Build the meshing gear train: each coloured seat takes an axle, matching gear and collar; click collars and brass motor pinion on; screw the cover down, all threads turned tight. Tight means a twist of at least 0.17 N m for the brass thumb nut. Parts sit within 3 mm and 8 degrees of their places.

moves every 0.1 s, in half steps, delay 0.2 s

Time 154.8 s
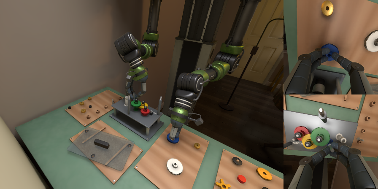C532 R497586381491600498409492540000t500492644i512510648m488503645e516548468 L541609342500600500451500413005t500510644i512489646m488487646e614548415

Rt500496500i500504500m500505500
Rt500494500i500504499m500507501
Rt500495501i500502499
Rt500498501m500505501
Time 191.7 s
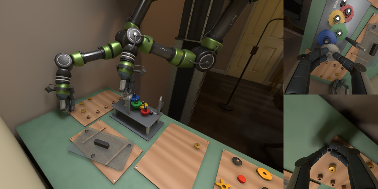C532 R412612381499600500495500600005t500483646i512505646m488506645e481535448 L487581379500600502469502405012t500515644i512486646m488484647e576543406

R553446500 L508438491499502502500
R580430497t500503499 L516424477499506502500t500504500i500497500
R605426498503502499500 L526432446t500502500m500499500
R618424496t500503499i500496498 L538450418500506500500
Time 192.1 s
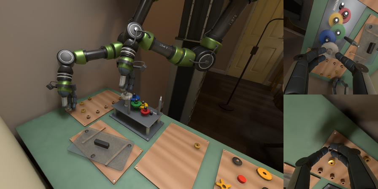C532 R419605382499600500495500600004t500485645i512506646m488506645e487539451 L487573378500600502468501405025t500521645i512479647m488479647e575543405

R625424495503504499500t500504499i500495498m500497499 L549478394500506500500
R628426495t500505498 L554498381498508499500
R629426496503502499500 L557514376498510499500
R630428498503502499500 L557520376497512501500
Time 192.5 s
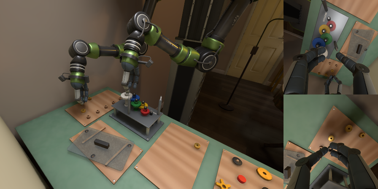C532 R438593381499600501496499600004t500485645i512506646m488506645e500544457 L494567363500600502465502406026t500522645i512479647m488479647e578543401

R630428498m500496499 L557524376497512501500
R630430498503500499500 L557526376497512501500
R631432497503496499500 L555526375497512501500
R631436497503494499500 L555526375499510502500
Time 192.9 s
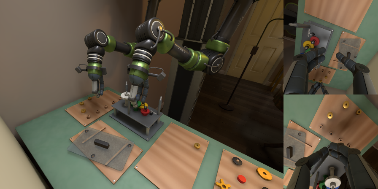C532 R456583380499600502497498600004t500485645i512506646m488506646e508547462 L502570345500600501459501409026t500522645i512479647m488479647e581544397

R627446496503490499500 L553526378499508502500
R618460499503488499500 L552524385
R592484500 L545520406497502501500
R564504500501494498500 L533514431
